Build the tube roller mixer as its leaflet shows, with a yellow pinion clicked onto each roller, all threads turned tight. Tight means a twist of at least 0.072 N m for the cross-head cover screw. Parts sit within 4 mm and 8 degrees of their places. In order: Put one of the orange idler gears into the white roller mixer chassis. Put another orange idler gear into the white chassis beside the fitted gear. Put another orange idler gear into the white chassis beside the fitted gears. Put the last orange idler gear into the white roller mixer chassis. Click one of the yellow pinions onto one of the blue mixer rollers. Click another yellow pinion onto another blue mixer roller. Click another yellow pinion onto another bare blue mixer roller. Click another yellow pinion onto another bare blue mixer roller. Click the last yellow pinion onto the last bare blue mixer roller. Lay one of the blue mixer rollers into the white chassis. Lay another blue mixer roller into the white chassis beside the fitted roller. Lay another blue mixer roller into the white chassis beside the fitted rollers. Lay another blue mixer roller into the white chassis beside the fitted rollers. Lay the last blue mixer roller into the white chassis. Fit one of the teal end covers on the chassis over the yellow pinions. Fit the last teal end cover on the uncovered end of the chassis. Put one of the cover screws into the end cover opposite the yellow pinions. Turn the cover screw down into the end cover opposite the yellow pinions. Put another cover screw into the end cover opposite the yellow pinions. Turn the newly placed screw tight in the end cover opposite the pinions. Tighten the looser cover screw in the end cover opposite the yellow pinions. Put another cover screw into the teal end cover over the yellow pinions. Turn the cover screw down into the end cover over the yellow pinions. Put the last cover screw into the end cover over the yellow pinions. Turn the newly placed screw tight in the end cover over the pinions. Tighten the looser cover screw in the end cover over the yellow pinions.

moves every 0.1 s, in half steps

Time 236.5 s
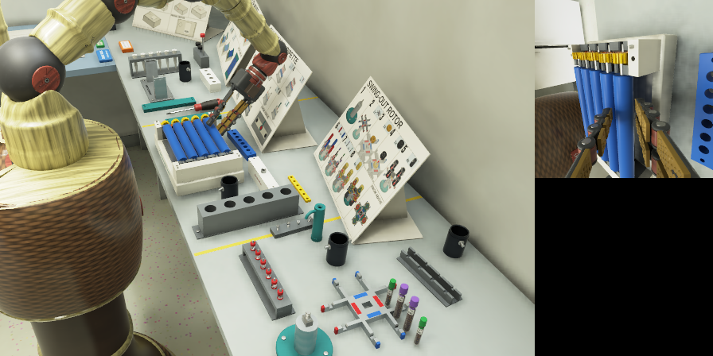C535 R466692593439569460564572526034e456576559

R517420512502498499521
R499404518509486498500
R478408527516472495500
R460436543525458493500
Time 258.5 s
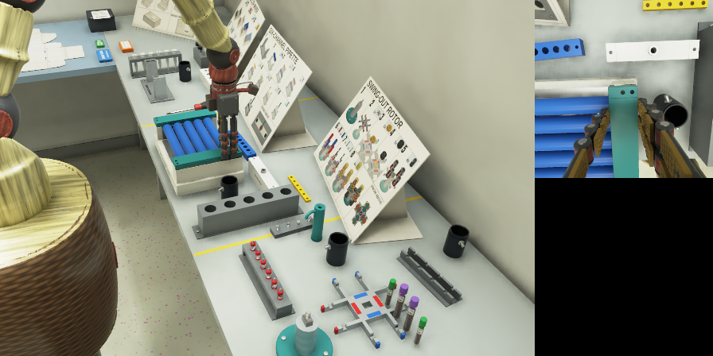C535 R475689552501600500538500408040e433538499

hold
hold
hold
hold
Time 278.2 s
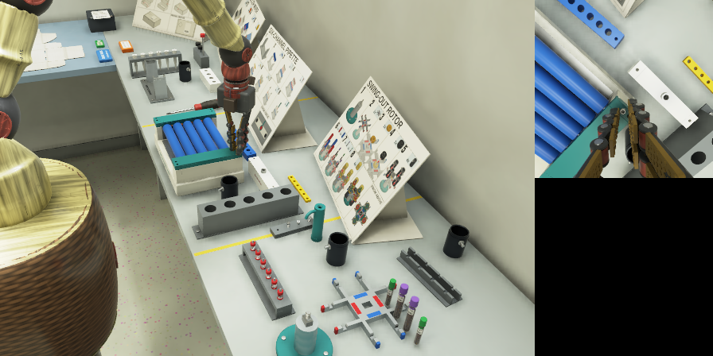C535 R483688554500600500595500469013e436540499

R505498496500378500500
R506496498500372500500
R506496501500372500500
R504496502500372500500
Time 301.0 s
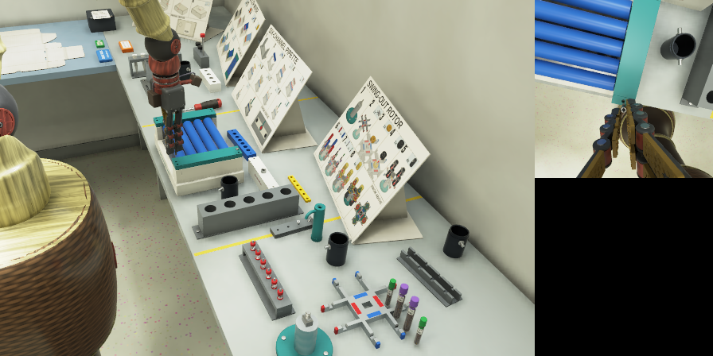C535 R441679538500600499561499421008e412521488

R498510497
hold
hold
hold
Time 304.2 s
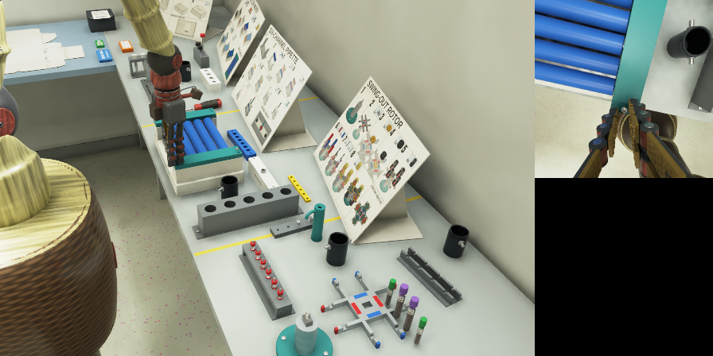C535 R440688538499600499561499421015e415527493

R500494497503500498492
hold
hold
hold
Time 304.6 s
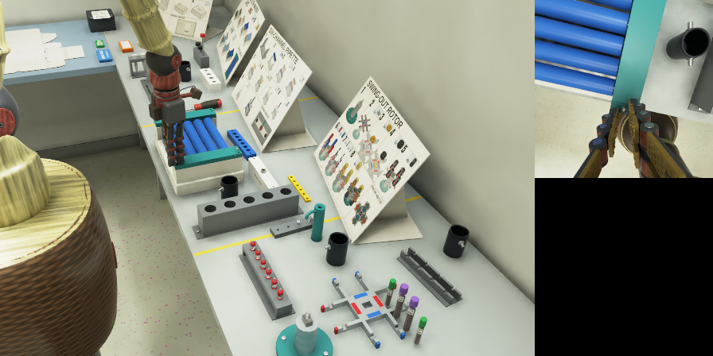C535 R441687538500600500561500420013e415527493

hold
hold
hold
hold
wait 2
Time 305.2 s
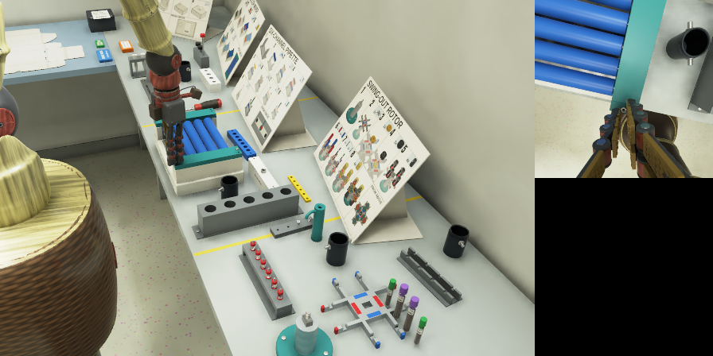C535 R441687538500600500561500420008e415527493

R498498501500546500500
R498498504500594500500
R499498506500622500500
R499498506502626499500
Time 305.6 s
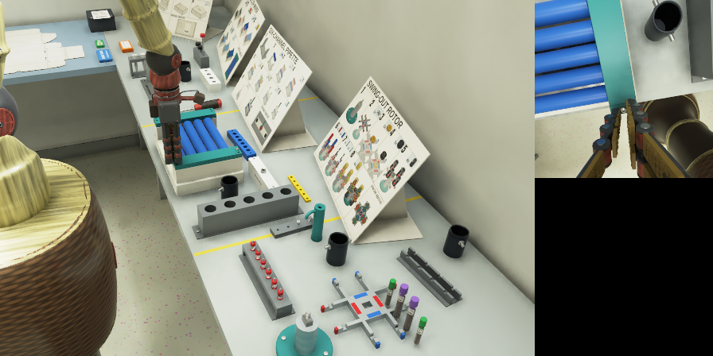C535 R440687539500600499514499401008e415527493

R502498506502626499500
R504498505502626499500
R504498505503626500500
R505498504502626499500
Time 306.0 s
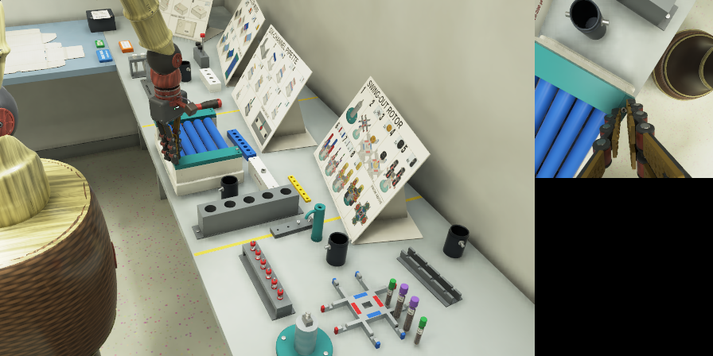C535 R441687540500600500434500425008e415527494

R507498502500624500500
R507498500500624500500
R507498500502626499500
R508498497502626499500
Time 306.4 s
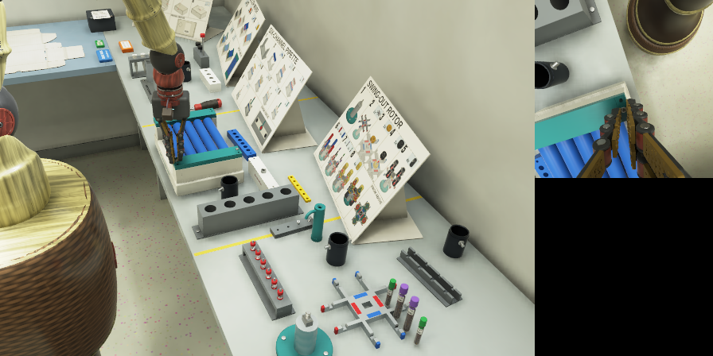C535 R442687541500600500400500501008e416528494

R508498497502626499500
R506498495502626499500
R505498494500624500500
R504498492500624500500
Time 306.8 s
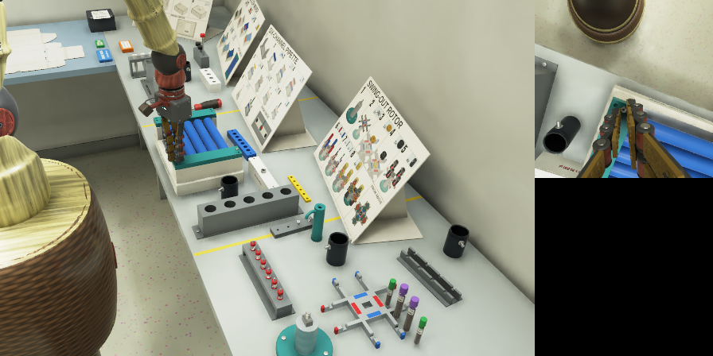C535 R443688540500600500436500577008e416528494

R504498492500624500500
R501498492500626497500
R500498490500626497500
R498498491500626500500
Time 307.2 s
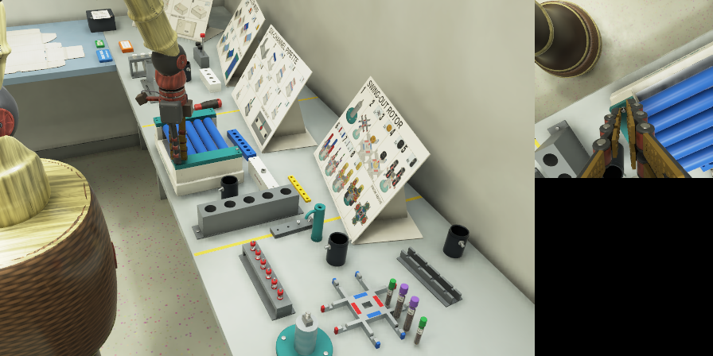C535 R444688539500600500516500599008e416527493

R497498492500624500500
R497498492500624500500
R495498494499626498500
R494498495500626500505
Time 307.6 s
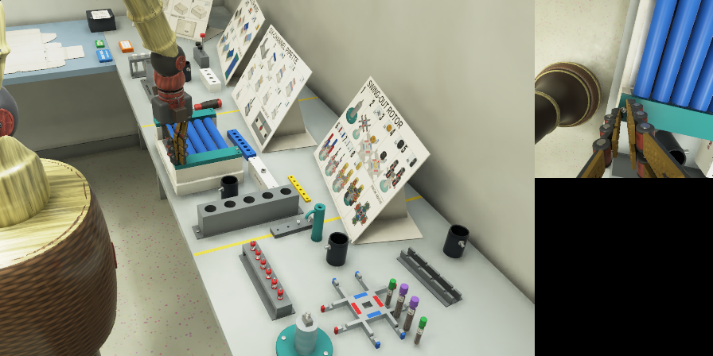C535 R443688538500600500585500552008e416527492

R492498496500626500500
R493498498502618499500
R496498498502578499500
R499498498500524500500
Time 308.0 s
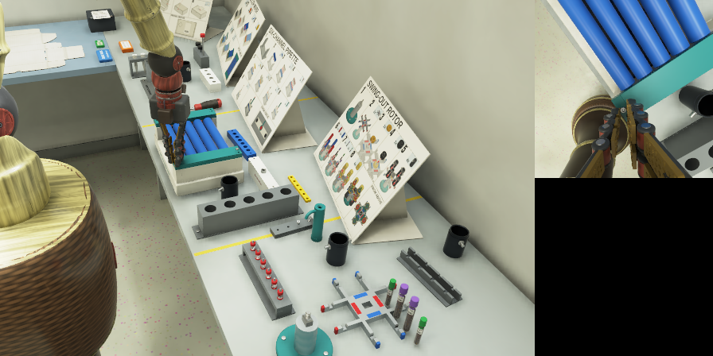C535 R442687537500600501598500480012e416527492

R500498497500456500500
R503496498500406500500
R505496496500378500500
R504496499500372500500
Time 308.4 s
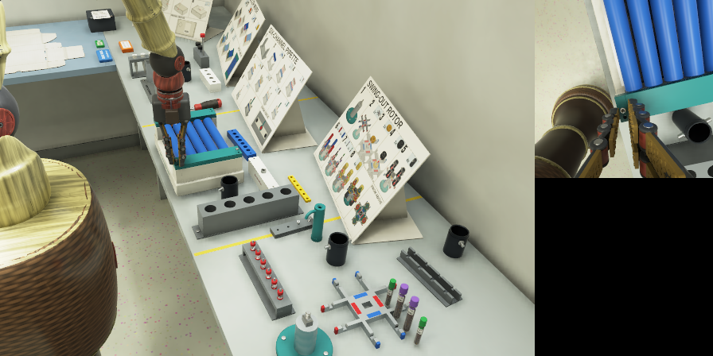C535 R443688538500600500596500529013e416527492

R504496502500372500500
R505496504500372500500
R502498503500372500500
R501498504500372500500
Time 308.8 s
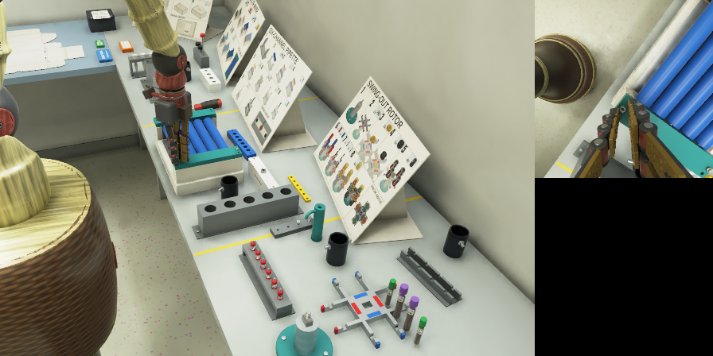C535 R444688539500600500538500592013e417527493

R498498504502372499500
R498496504502372499500
R497496502500372500500
R495496504500372500500
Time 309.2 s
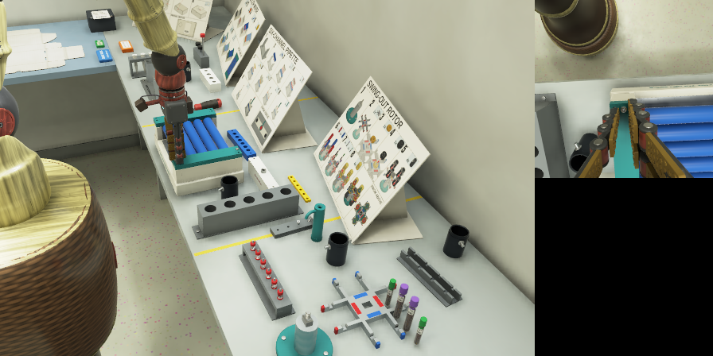C535 R444688540500600500453500588013e416528493

R495496504500372500500
R494496502500372500500
R493496500500372500500
R492496499500372500500
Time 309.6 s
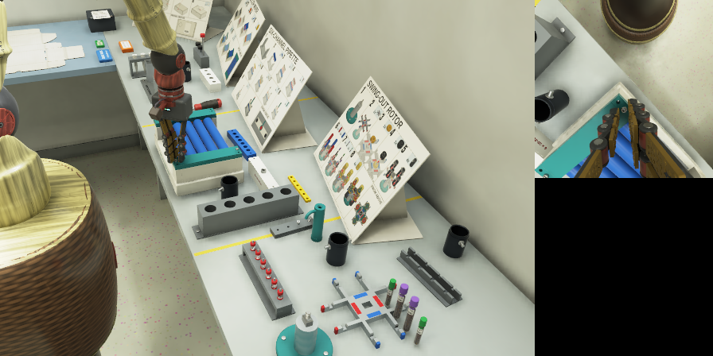C535 R443688541500600500402500520013e416528494

R492496496500372500500
R492496496500372500500
R492498493500372500500
R492498493500372500500
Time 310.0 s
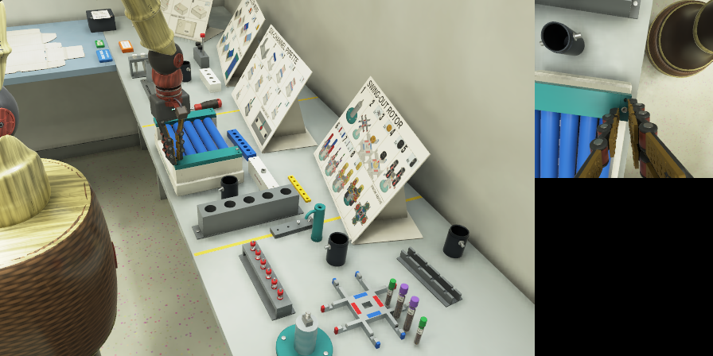C535 R441688540500600500422500437013e415528494

R496498491500372500500
R496496491500372500500
R497496490500372500500
R499496488500372500494
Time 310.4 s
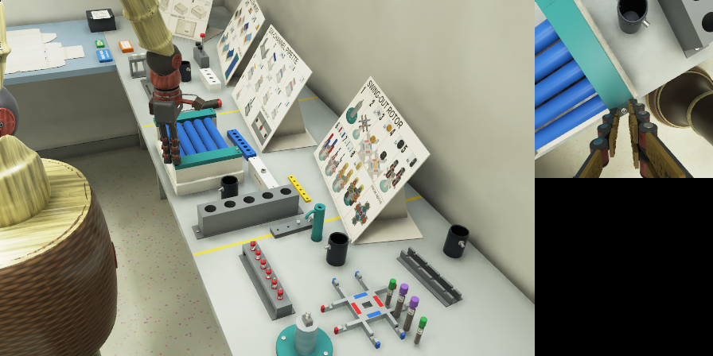C535 R440688539500600500499500400013e415527493

R501496489500372500500
R503496490500380500500
R501496494500420500500
R500496497500466500500
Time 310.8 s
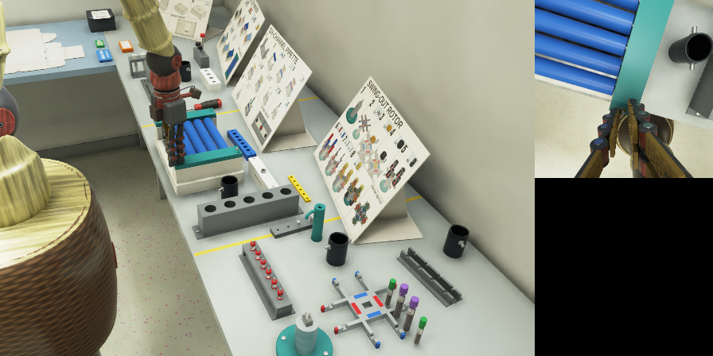C535 R441688538500600500569500427010e415527493

hold
hold
hold
R500496497501500502497
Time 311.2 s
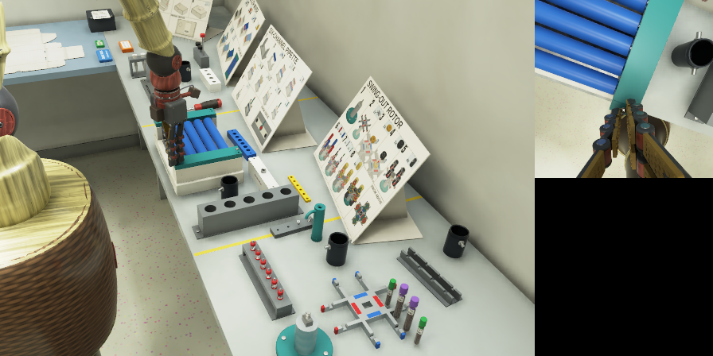C535 R441688538500600500571500429008e415527493

hold
hold
hold
R497496500500550497500
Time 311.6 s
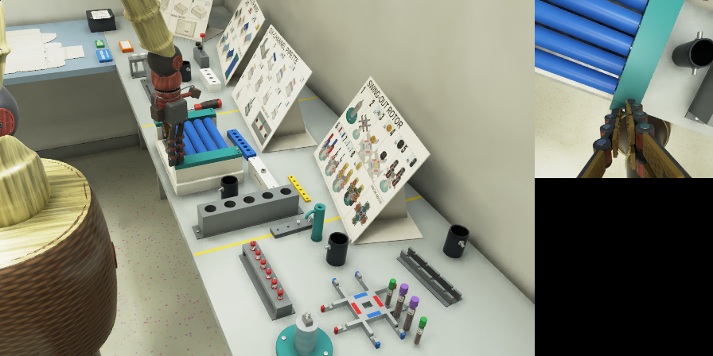C535 R441688538499600500571501429007e415527493

R495498504500598497500
R496498505500628500500
R498496507501628502500
R499496506500630500500
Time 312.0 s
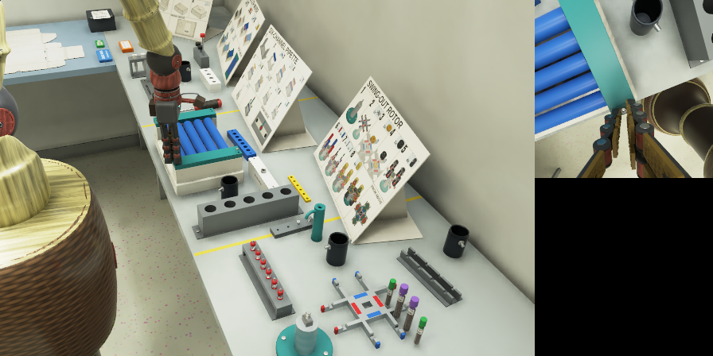C535 R440688539500600500492500400007e415527493

R502496506502630499500
R502496506502630499500
R504496505502628499500
R505496504500628500500
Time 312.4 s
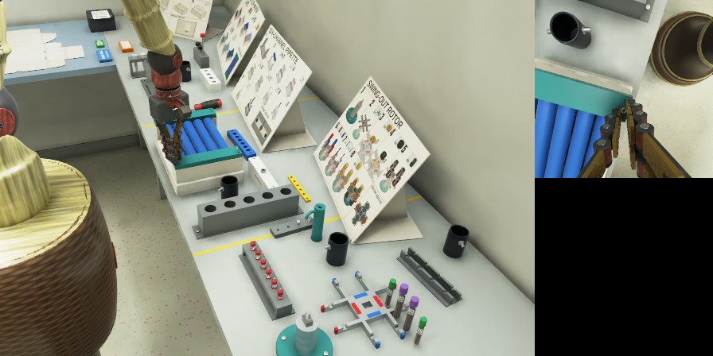C535 R441688540500600500418500443007e415528494

R507496502502628499500
R508496501502630499500
R507496500502630499500
R508496497502628499500
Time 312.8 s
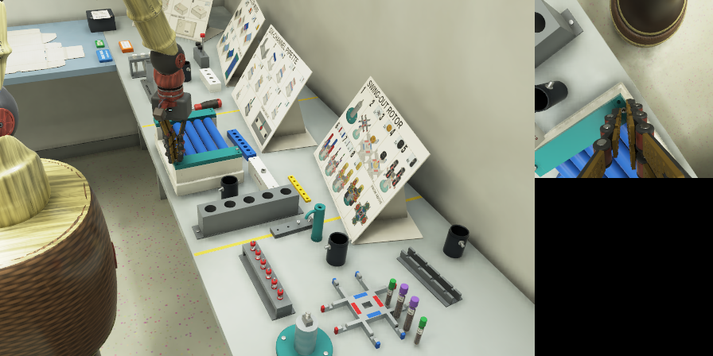C535 R442688541500600500404500528007e416528494

R508496497502628499500
R506496495502630499500
R505496494502630499500
R504496492502628499500
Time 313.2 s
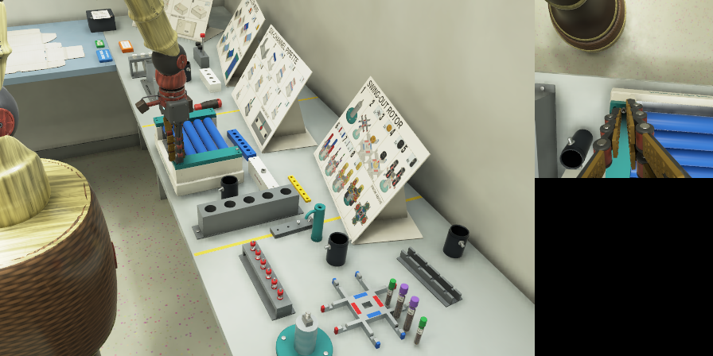C535 R443688540500600500461500592007e416528494

R502496493502628499500
R501496492502630499500
R498496491500630500500
R498496491500630500500
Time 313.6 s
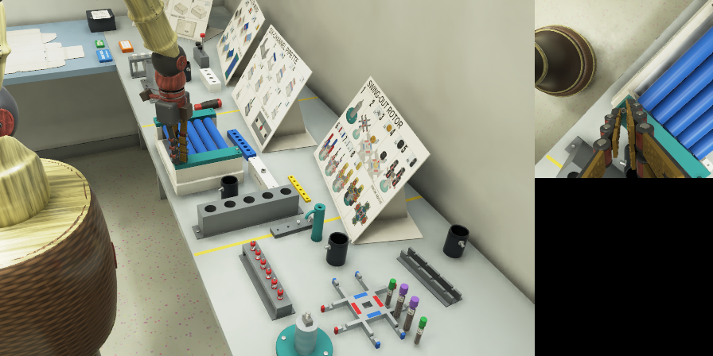C535 R443688538499600500547500588007e417528493

R497496492499628498500
R495496494500628497500
R494496495502628499506
R492496496502630499500
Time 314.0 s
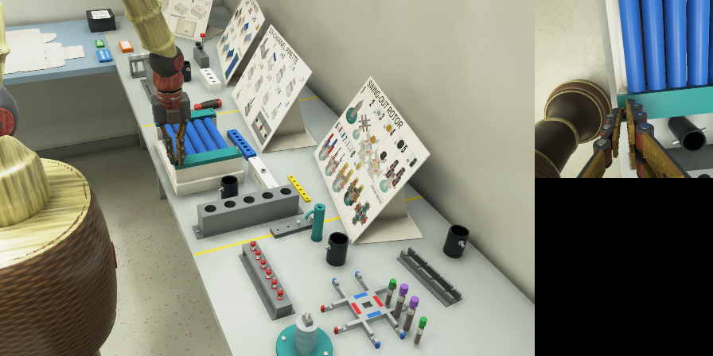C535 R442688537500600501598500520007e416527493

R493496498500622500500
R496496498500580500500
R498498497500526500500
R499498496500458500500
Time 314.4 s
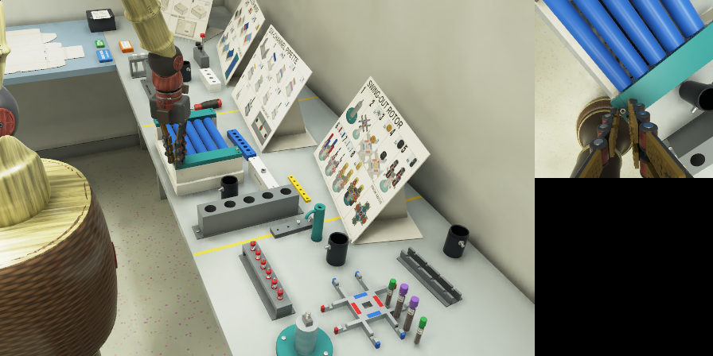C535 R442688538500600500597500477013e415527493

R503496498500406500500
R506496498500378500500
R507498500500372500500
R506498501500372500500
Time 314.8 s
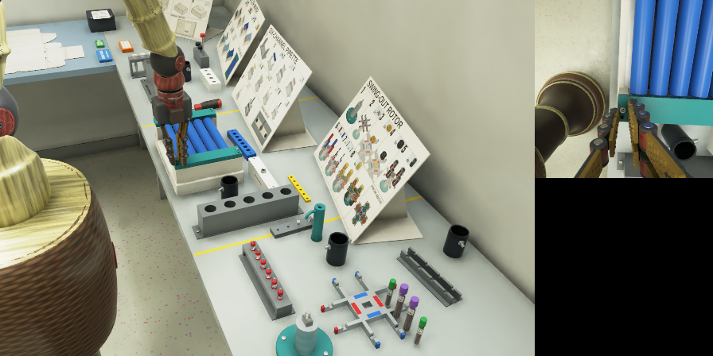C535 R443688538500600500583500556013e416527493

R504496502500372500500
R502496503500372500500
R501496504500372500500
R498498504500372500500
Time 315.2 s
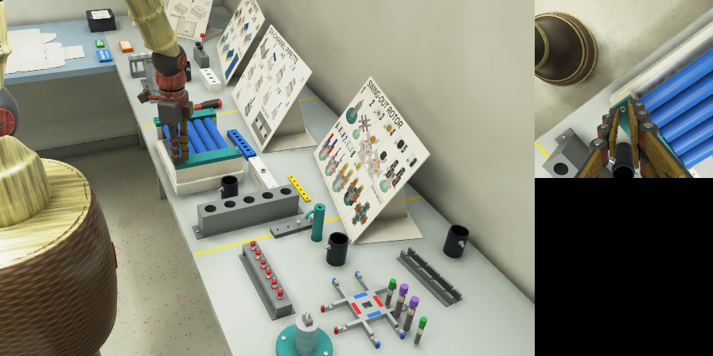C535 R444688539500600500510500599013e417528493

R498498504500372500500
R496496505500370500500
R495496504500370500500
R494496502500372500500
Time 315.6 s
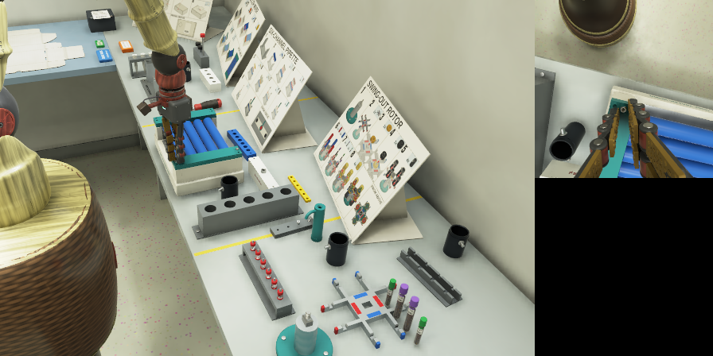C535 R443688540500600500429500571013e416528494

R494496502500372500500
R493496500500372500500
R492496499500372500500
R492498496500372500500
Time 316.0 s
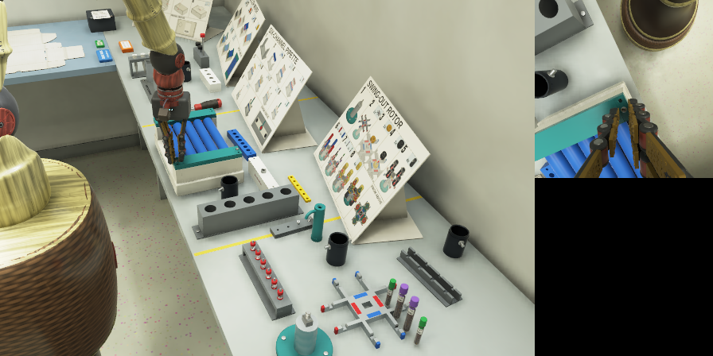C535 R442688541500600500400500491013e416528494

R492498496500372500500
R494496495500372500500
R492498493500372500500
R494498492500372500500
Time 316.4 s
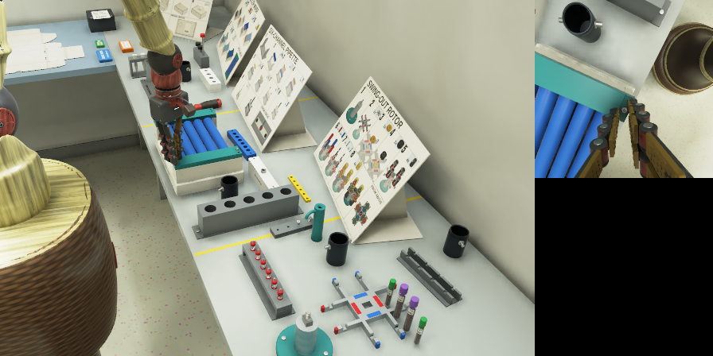C535 R441688540500600500444500417013e415528494

R496498491500372500500
R497498490500372500500
R499498488500372500494
R499498488500372500500
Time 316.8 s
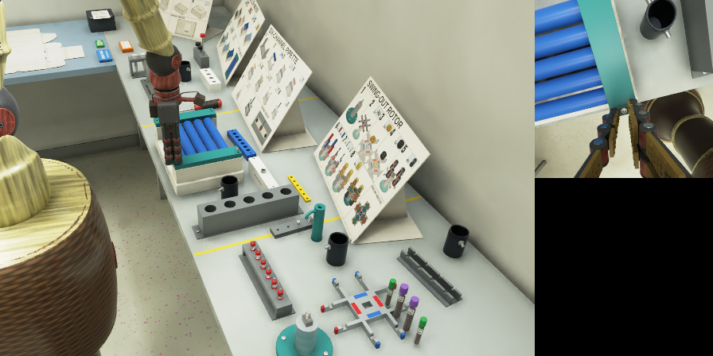C535 R441688539501600500528500404013e415527493

R501498492500380500500
R501496492500420500500
hold
hold
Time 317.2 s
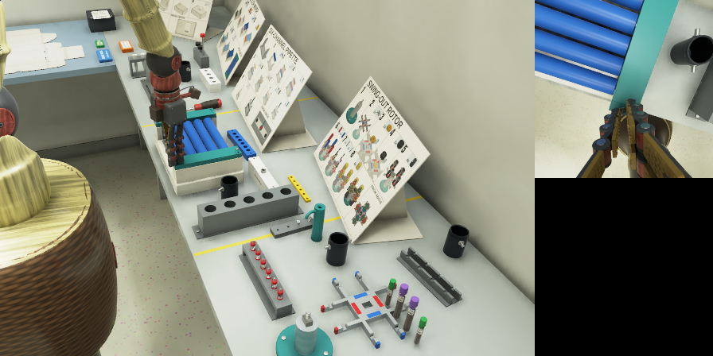C535 R441688538500600500568500427008e415527493

R499496498500500500497
hold
hold
hold
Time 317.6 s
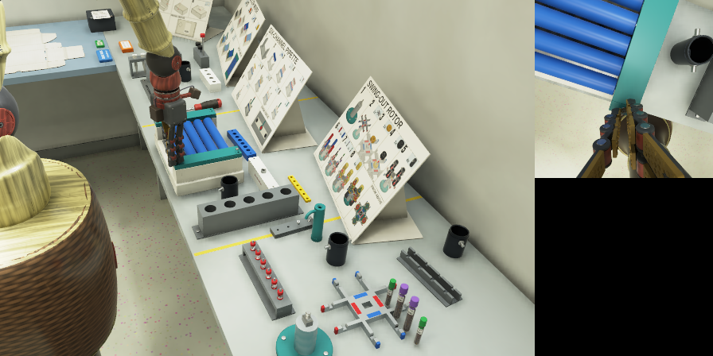C535 R441688538500600500568500427008e415527493

R498496501500550500500
R498496504500598500500
R499496506502626499500
R499496506502626499500
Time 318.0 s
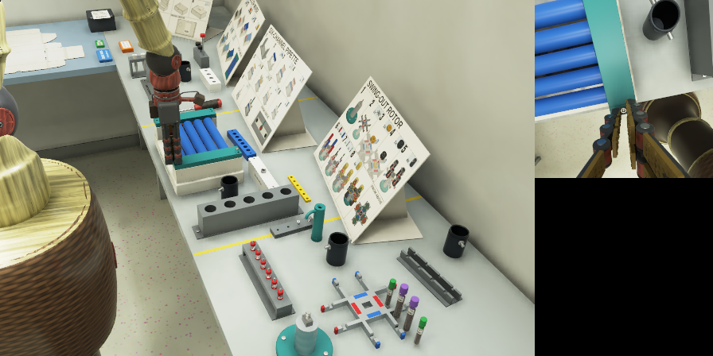C535 R440688539500600500511500401008e415527494

R502496506502628499500
R502496506503628500500
R504496505502628499500
R505496504502628499500
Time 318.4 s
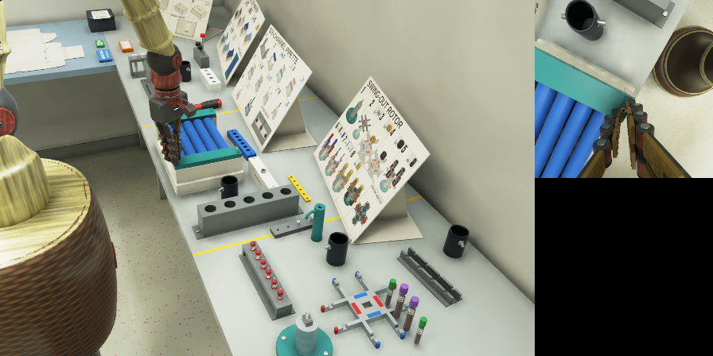C535 R441688540500600500439500421008e415527494

R507496502500628500500
R507496502502626499500
R508496501502626499500
R509496498502628499500
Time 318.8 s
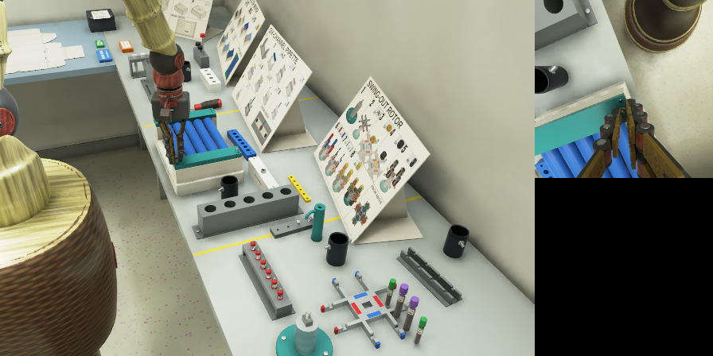C535 R442688541500600500400500507008e416528494

R508496497502628499500
R506496495502628499500
R506496495502628499500
R505496494500628500500
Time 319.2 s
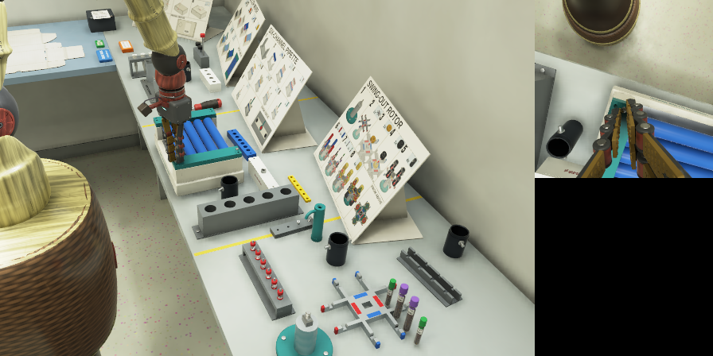C535 R443688540500600500442500581008e416528494

R504496492500628500500
R501496492500628500500
R501496492502628499500
R498496491499626498500
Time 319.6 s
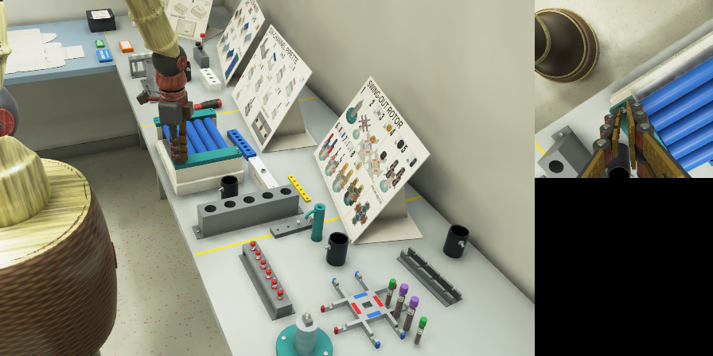C535 R444688539500600501525499597008e417528493

R497496492499626498500
R497496492500628500500
R495496494502628499500
R494496495500628500505
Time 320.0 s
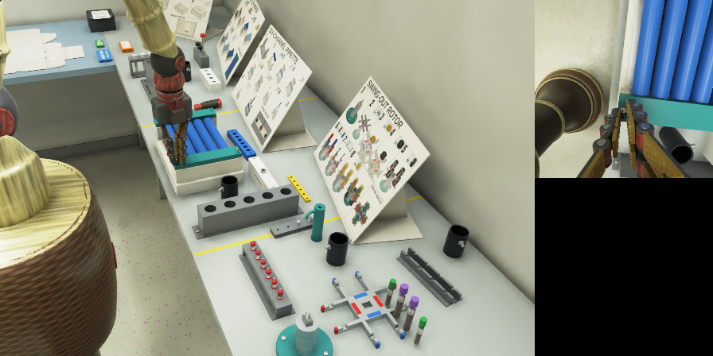C535 R443688537500600500590500543008e416527493

R493496498500628500500
R493496498500620500500
R496496498500578500500
R499496498500526500500
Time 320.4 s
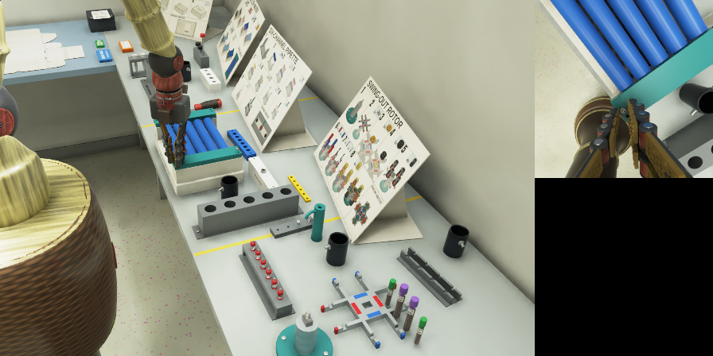C535 R442688538500600500597500477013e416527493

R500498497500458500500
R503498498500406500500
R503498498500378500500
R504498499500372500500
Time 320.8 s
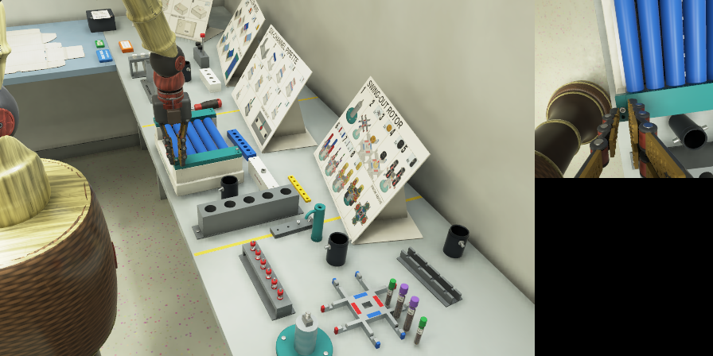C535 R443688538500600500592500538013e416527493

R504498502500372500500
R504498502500372500500
R502498503500372500500
R501498504500370500500
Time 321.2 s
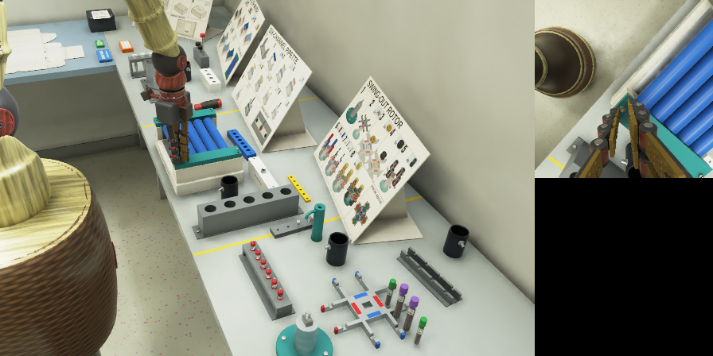C535 R444688539500600500529500596013e417528493

R498498504500370500500
R497498502500372500500
R495498504500372500500
R495498504500372500500
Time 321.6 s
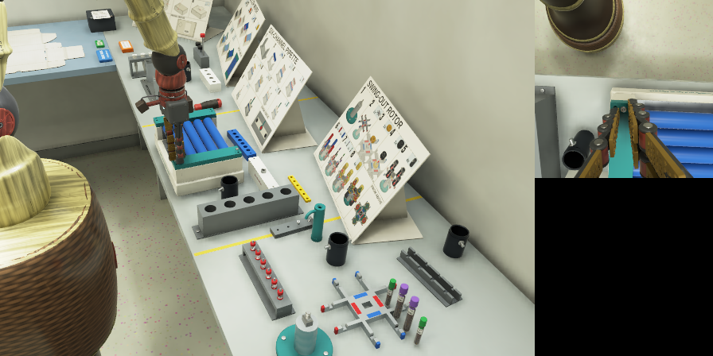C535 R443688540500600500445500583013e416528494

R495498504500372500500
R494498502500372500500
R493498500500372500500
R492498499500372500500
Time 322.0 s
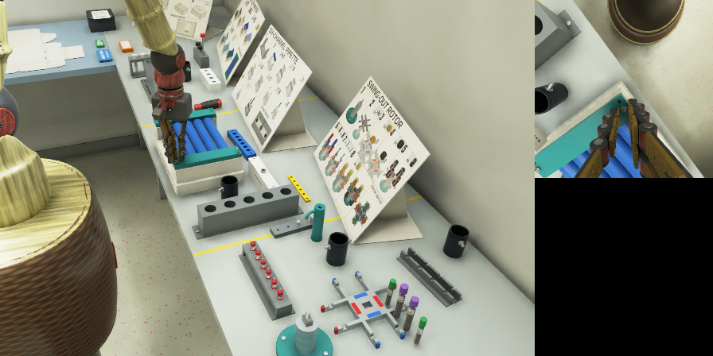C535 R442688541500600500401500510013e416528494

R492498496500372500500
R492498496500372500500
R492498493500372500500
R494498492500372500500
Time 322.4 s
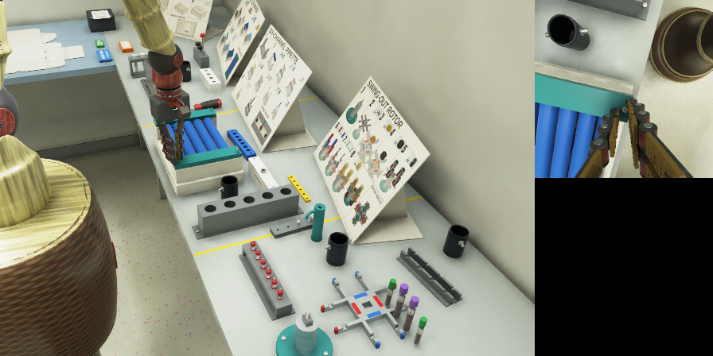C535 R441688540500600500429500430013e415528494

R493498490500372500500
R496498491500372500500
R497498490500372500500
R500498490500370500494
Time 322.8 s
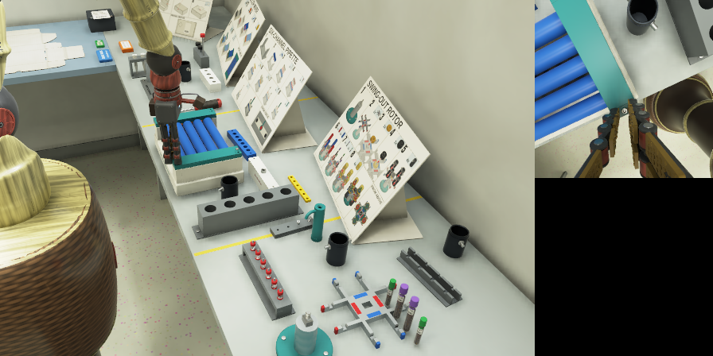C535 R441688539500600500508500400013e415527494

R500498490500370500500
R500498490500380500500
R501498492500422500500
R501496494500466500500
